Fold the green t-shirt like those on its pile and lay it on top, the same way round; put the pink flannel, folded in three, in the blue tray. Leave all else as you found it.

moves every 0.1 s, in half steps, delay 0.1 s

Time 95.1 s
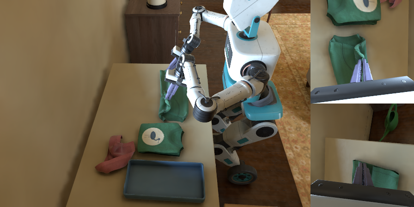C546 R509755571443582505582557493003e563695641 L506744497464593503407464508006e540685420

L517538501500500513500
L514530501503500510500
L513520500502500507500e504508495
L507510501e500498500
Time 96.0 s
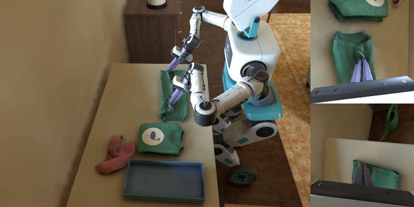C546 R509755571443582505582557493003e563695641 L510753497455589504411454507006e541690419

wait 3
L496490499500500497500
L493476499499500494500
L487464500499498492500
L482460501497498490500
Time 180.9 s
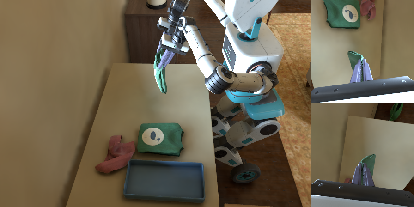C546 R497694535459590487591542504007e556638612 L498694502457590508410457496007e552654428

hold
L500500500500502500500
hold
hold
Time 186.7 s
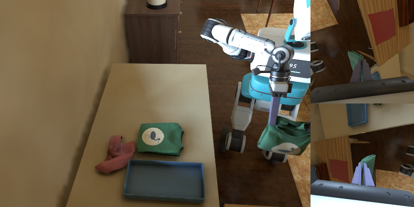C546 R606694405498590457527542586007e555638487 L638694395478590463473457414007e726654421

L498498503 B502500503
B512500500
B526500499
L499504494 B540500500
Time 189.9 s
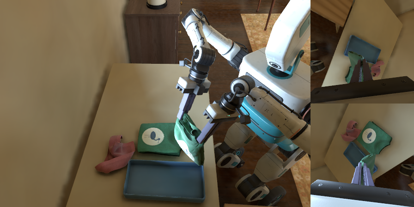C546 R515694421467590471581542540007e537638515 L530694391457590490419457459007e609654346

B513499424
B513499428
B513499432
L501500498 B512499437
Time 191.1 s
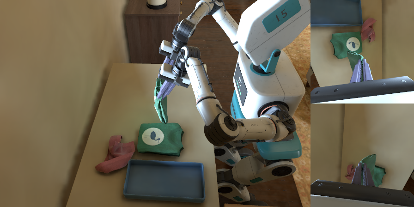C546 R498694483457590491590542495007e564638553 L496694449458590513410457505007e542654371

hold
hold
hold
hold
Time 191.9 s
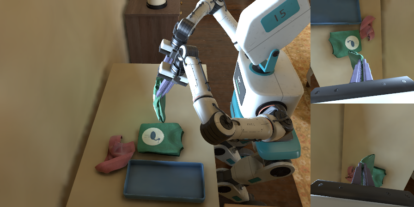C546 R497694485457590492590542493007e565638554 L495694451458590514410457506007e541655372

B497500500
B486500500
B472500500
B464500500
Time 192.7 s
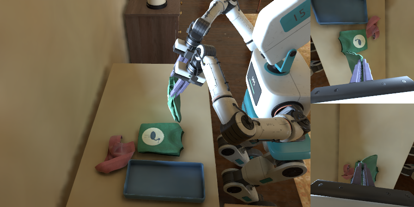C546 R514693484457590492590543493007e580638553 L511693450458590514410457506007e556655371

hold
hold
hold
hold
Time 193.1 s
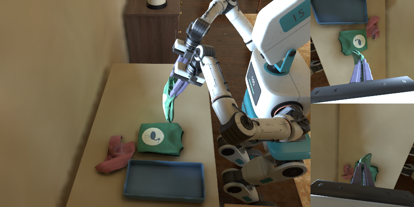C546 R512694484457590492590542493007e580638553 L510694450458590514410457506007e556655371

hold
hold
hold
hold
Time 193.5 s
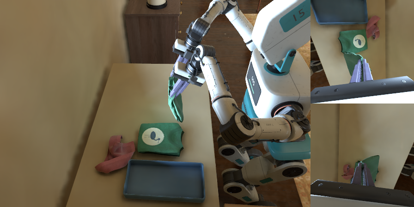C546 R513694484457590492590542493007e580638553 L510694450458590514410457506007e556655371

hold
hold
hold
R489500494500500503500 L489500491500500503500
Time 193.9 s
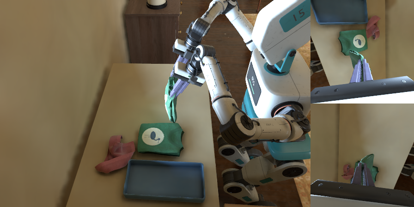C546 R513694484457590492590542493007e580638553 L510694450458590514410457506007e556655371

R477500484501500506500 L477500484499500504500
R464502474501500506500 L463502476501500506500
R457502471501500508500 L455502470501500508500
R452502467501500511500 L452502467501502511500
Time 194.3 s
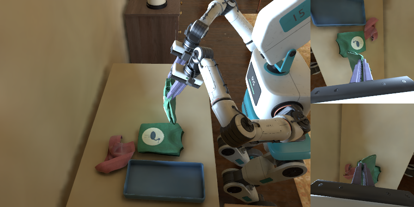C546 R508694481455589493589545493007e577638550 L506694447456589514411455506007e556656369

R452502467500502513500 L451502469501502511500
R454502468500502510500e483500464 L451504469500500510500
R454504468500500510500e484500462 L452504470500500510500
R452504470501500511500 L455504470501500511500
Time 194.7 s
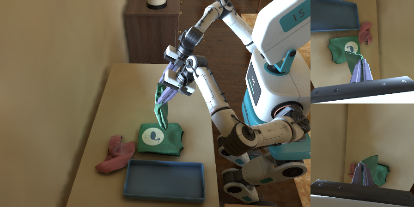C546 R496695473447585494585552493007e572639539 L494695439449585514415447506007e557660363

R454504471501500511500 L454506468501500511500
R455506470500500513500 L455508470500500510500
R457508471500500513500 L454508471500500510500
R457510471501500511500 L456510472501500511500e507512482
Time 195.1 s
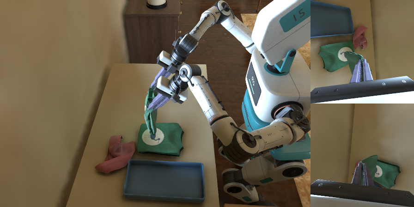C546 R486696466440580494580559494007e568641531 L484696433442580515419441506007e557664359

R456514472500500510500 L457514471501500511500
R456520472500500510500 L457518471501500511500
R457526474501500511500e486516463 L457526474500500510500
R458528472501500511500e486516463 L457530474500500510500
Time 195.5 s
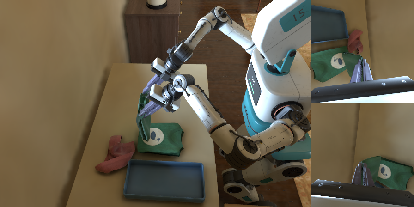C546 R478699460436576495577564494007e564644525 L475699427437576515424436506007e558667356

R460528473500500510500e485522468 L459528475501500511500
R468524479500500510500 L468526479501500508500
R476518486 L478520485499500507500
R488508493 L488508493
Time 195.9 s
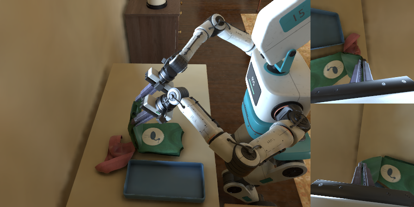C546 R469706454430571495571570494007e561649517 L466706421432571516428430505007e559673353

hold
R500500500499500502500
hold
hold
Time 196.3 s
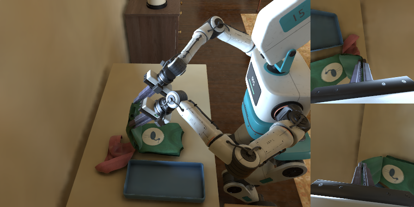C546 R468707454429571495571570494007e560650517 L465707421431571515429429505007e559673353

hold
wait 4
R509506502502500501500 L508504499502502501500
R519510502 L517510501
R528510500 L528512500
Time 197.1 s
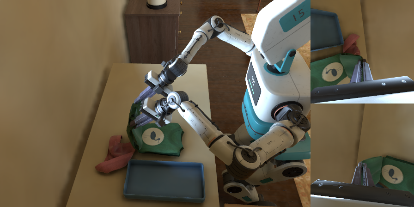C546 R469708454429570495570571495007e561650517 L466707421431570516430429506007e559673353

R535510497500500503500 L537510499500500503500
R541508497 L539508496
R542506495e515476507 L542506495
R541510497500500500500 L541508497500500503500
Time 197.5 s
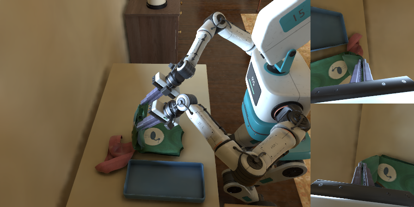C546 R477709454428569495569572495007e563646520 L474710420430569517431428505007e562675348

R540512498500500503500 L541512497
R540516498 L539518496
R538518497 L538518497
R537522496500500500500 L537520499499500502500e517504482
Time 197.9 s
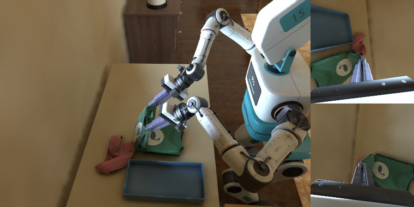C546 R487713453427568495568573495007e565642521 L484713420429568517432427505007e567677342

R535522497 L535524497e517506482
R535524497 L534524496e517508482
R534526496500500503500 L532526498500500500500e514508486
R531530496 L530530498502500501500
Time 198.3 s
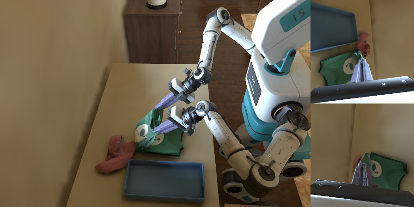C546 R494718452426567495567574495007e566641520 L492718419428567516432426505007e571678339

R530532498e502498488 L531532496
R530532498 L530532498499500502500
R530530498502500501500 L528532500
R527534498500500503500 L527534498500500503500
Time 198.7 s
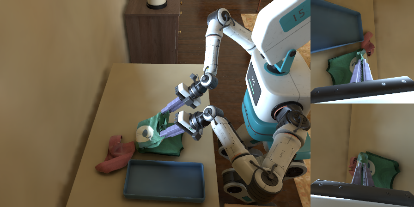C546 R501725452425567496567574495007e566641518 L498725419427567516433426505007e573681337

R525534497 L525534497
R525534497500500503500 L525534497500500503500
R524536499500500503500 L522534497
R521536499500500503500 L521536499500500503500
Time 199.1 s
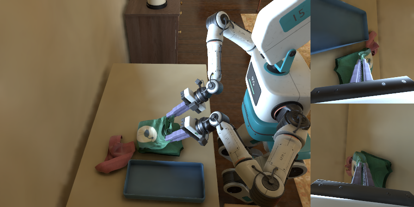C546 R506732451424565495565576495007e565643515 L503732418426565517435424505007e575684335

R518536499500500503500e493512477 L521538499500500503500
R520538498 L520538498
R518538499 L517538498
R513532500 L511530499
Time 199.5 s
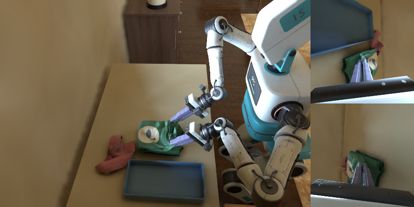C546 R510740451423564495564577496007e563646511 L508740418425564517436423504007e576689334

R508524499 L508522499
R506512499 L506512499
L502504501
hold
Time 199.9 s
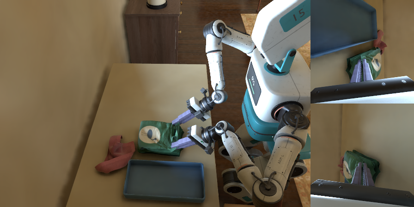C546 R512744451423564495564577495007e561650509 L509744418425564517436423504007e577691334

hold
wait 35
R508500499500500497500 L508500499
R515498497 L516498500498500499500
R512498497500500497500 L511498499
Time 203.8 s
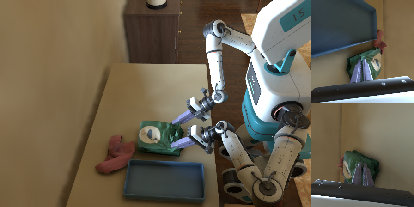C546 R513744451424565495565576495007e561649509 L510744418425564517436424505007e577691334

hold
hold
hold
R500500500500500500521 L500500500498500499522
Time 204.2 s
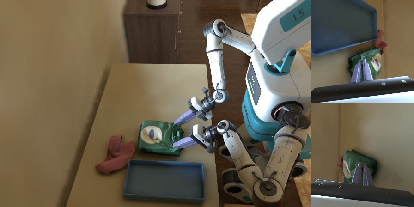C546 R514744451424565495566575495007e561649509 L511744418425565516435424505007e577691334

hold
hold
hold
hold
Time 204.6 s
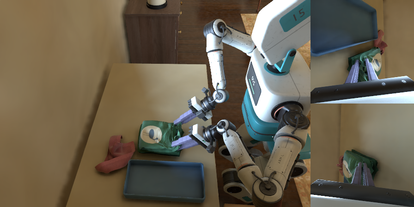C546 R514744451424565495566575495021e561649509 L511743418425565516435424506028e577691334

hold
hold
hold
hold
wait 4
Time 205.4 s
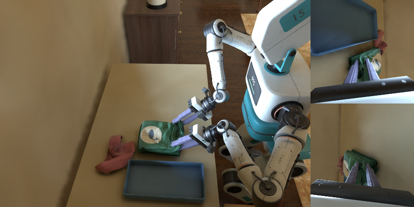C546 R514744451424565495566575495028e561649509 L511744418426565516435424506029e577691334

hold
R507500501500500497500 L508500499501500496500
R516500500498502493500 L518500499501500493500
R527500498499502489500 L528500500500500490500
R535500497498500486500e503496505 L535500497500500484500e509482495
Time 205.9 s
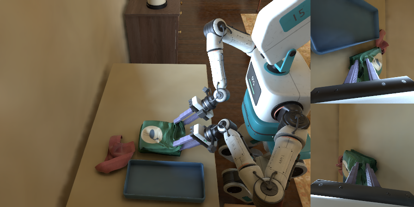C546 R516744451427568495568573494028e562649510 L514744418428568516432427505029e577690334

R542500498498500483500e508486512 L539500496499500482500
R542498498498500480500 L539500496499500479500
R537496499499500479500 L535498495499500479500
R527496501498500480500 L529494495498500480500
